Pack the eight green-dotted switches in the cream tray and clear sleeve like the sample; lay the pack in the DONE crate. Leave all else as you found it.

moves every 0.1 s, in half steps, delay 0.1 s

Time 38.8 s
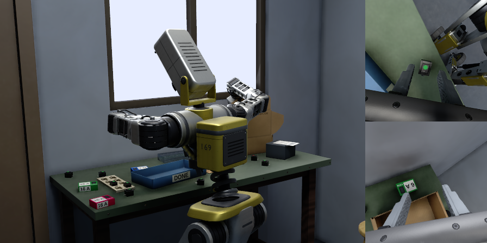C509 R581583853526571566584450520060e587560750 L516627690521598498486500401044e437567669

L501512501
L503524503499498501500
L503530500
L503530500
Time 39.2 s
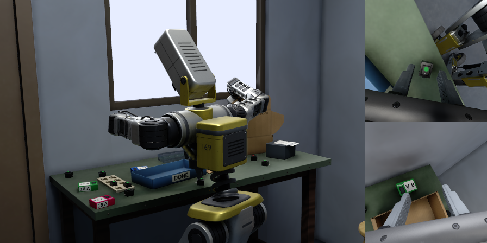C509 R581583853526571566584450520060e587560750 L517631691520598497487500401044e438569669

L500524500
L500516500
L500508500
hold
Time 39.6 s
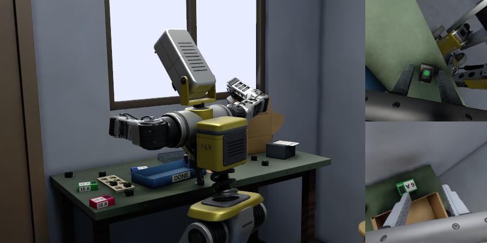C509 R581583853526571566584450520060e587560750 L517635690520598497487500401044e438571669

hold
L500500500500500500473
hold
hold
hold
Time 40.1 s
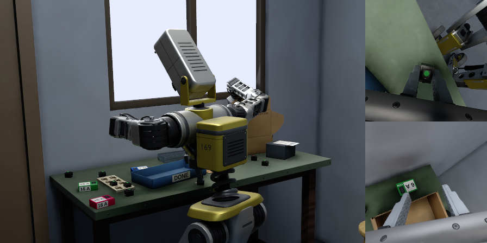C509 R581583853526571566584450520060e587560750 L517635691520598497487500401023e438571669

hold
L500500500500500500492
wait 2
R521480497500506508500 L496476499
R545458495502514515500 L486450498500504500500
R572438489503520524500 L453438493500514500500
R588428485506526529500 L418442486500524500500
